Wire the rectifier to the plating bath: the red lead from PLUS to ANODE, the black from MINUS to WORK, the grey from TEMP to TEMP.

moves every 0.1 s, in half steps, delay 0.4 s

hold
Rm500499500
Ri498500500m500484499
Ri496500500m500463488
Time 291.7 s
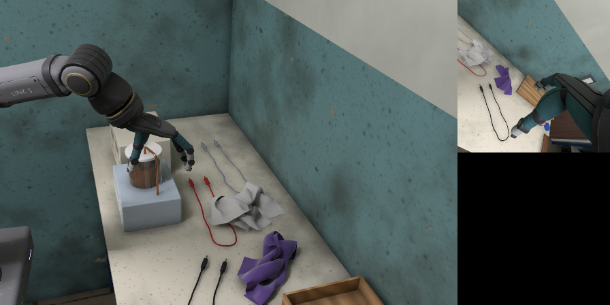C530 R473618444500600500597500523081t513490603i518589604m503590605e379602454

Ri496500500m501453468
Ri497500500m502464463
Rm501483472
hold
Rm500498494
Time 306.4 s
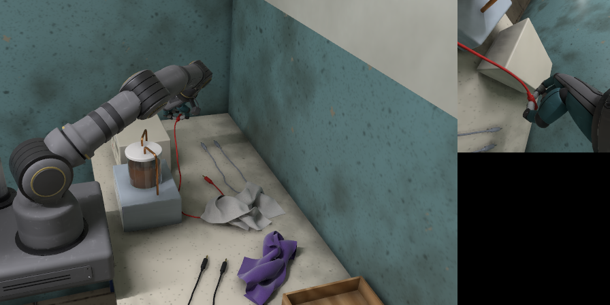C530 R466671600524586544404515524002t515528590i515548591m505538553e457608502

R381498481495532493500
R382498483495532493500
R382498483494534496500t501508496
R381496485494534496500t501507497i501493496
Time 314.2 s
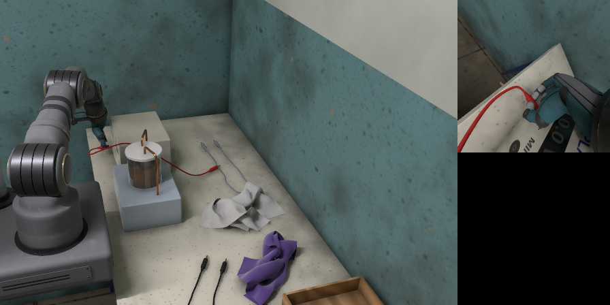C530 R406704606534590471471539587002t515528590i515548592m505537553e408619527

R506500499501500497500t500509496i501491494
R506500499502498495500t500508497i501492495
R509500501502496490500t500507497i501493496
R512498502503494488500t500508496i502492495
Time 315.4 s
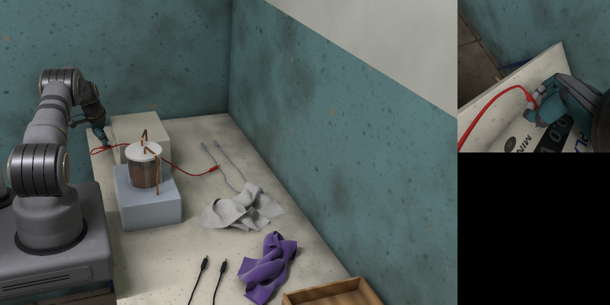C530 R408704607542587475471539587002t515528590i515548592m505537552e405618526

R483500492t500497500i500503500
R480500489t499499500i499504500m500499504
R483500490m500498506
R489500494m500499507
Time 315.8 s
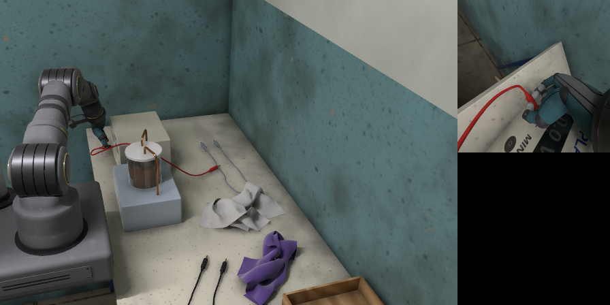C530 R408704607543587475471539587005t515526591i516550592m505537552e405617526

Rm500500505
R499500498m500501504
Rt500505500i500495500m500501503
hold
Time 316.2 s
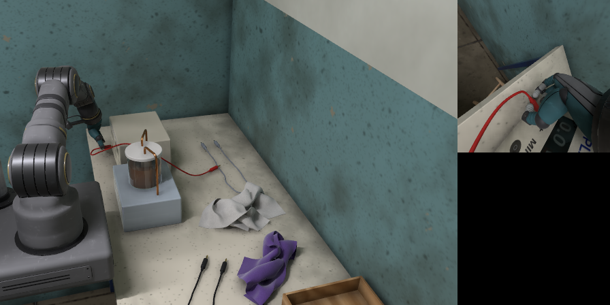C530 R405704605543587475471539587008t515525591i515554592m505536557e403616526

Rt500504500i500494500m500500501
hold
Ri500497500
Rt500502500
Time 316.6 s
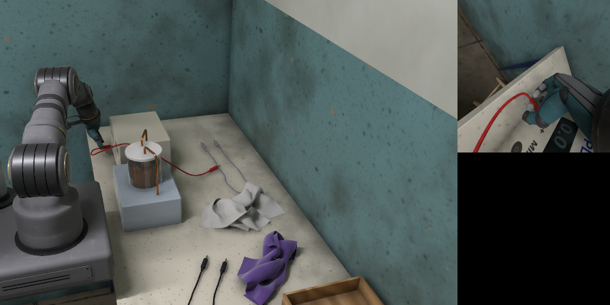C530 R404704605543587475471539587005t514527591i515553592m505537562e403616526

Rt500499499i500498499
Rt501502498i501496497m500500499
Rt501505496i502493495m500500497
Rt501507497i502492496
R502498499t501506497m500500497
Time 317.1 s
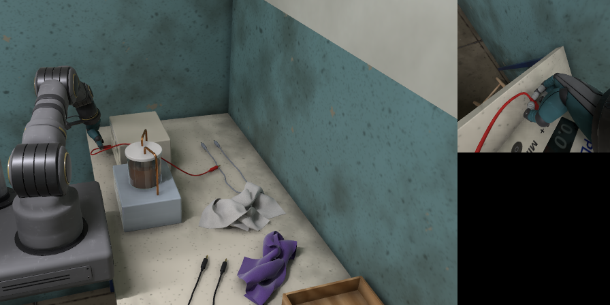C530 R404704605543587475471539587000t515529591i515548592m505536562e403616526

R504498500t501507497i501493496m500500497
R510498502i500493496
R512498503t500506498i499494497m500500497
R517498504t500505498i499495498
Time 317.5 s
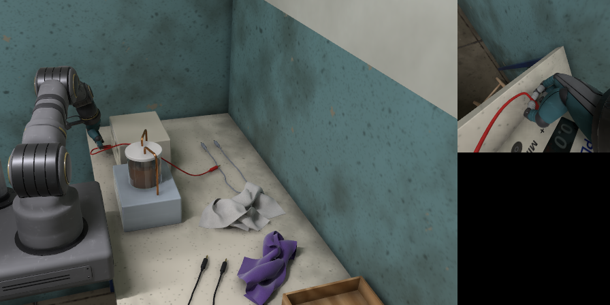C530 R404705605543587475471539587000t515530589i517545590m505536560e403616526

R521498504t500504499i500495498m500500497
R524498505i501496498
R524498505t499503500i500497499m500501498
R524498505t499503499
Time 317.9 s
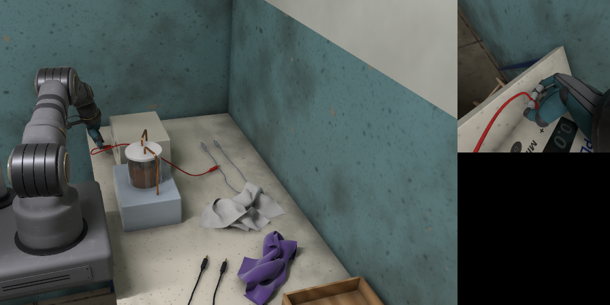C530 R404704606542587475471539587000t516530589i517545591m505537557e403617526

Rt499502499i500498499m500501501
Rt499502500m500500502
Ri500499500m500499503
Ri500498500
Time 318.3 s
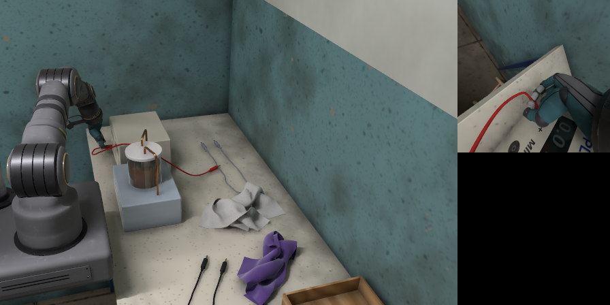C530 R406704606542587475471539587000t516530590i517545591m505537554e404617526

Rt499503499
R516498502i500497499m500500501
R511498500t499507497i500495497
R506498498t500510495i501492495m500501499
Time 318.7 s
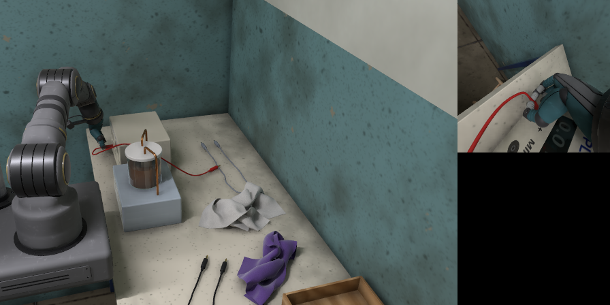C530 R406705606542587475471539587000t516529590i517545591m505537556e405618526

R503496497m500500498
R500496496
Rt499505498i500497498m500499500
R501498497t499496500i499506500m500500504
Rt499491502i498513500m500500505
Rt499490501i498513500m500500505
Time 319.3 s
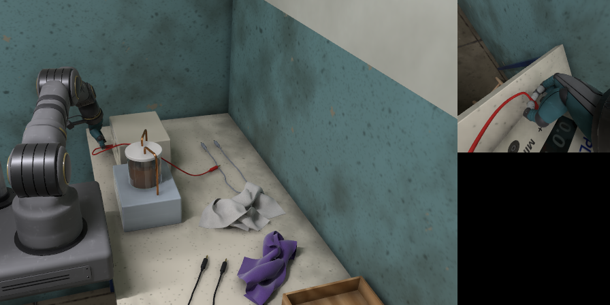C530 R406705606543587475471539587000t516530590i516544591m505537556e404617526

Rm500500504
hold
Rt500499500
hold
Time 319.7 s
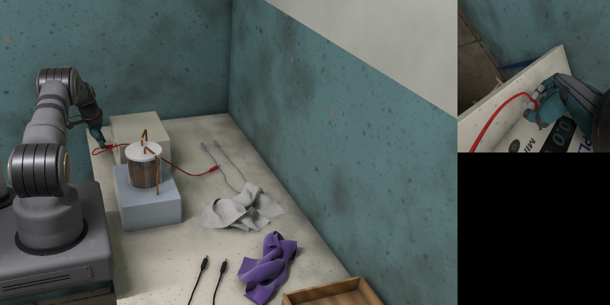C530 R406704606543587475471539587003t515527590i516550591m505536558e404617526

Ri500499501
R502496499
R496482502
R489462505
R479430507
R476400506
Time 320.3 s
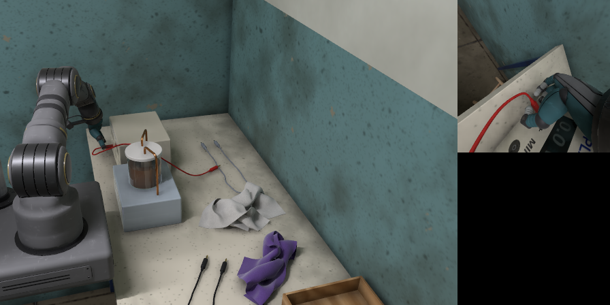C530 R405704606543587475471539587015t514520591i514559592m505536562e404617526

R481374506
R492362501
R508358499500498500500
R527364493502496499500
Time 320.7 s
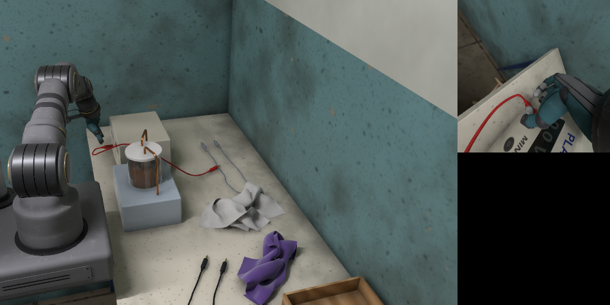C530 R403698607543587475471539587014t514520591i514558592m505536562e403615526

R559384486506490499500
R588408478510486498500
R615442473513482499500
R629468471513480501500
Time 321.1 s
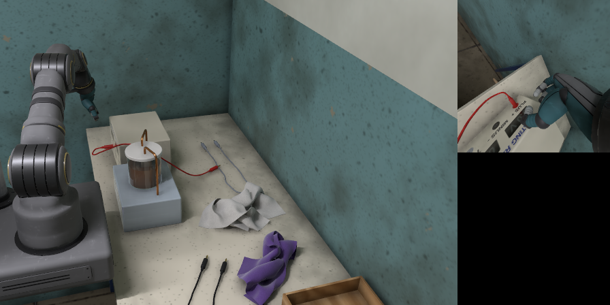C530 R402677608543587476471539587014t514520591i514558592m505536562e403607522

R635486471513480501500
R639494469515480500500
R639502469515480500500
R639508469516478502500
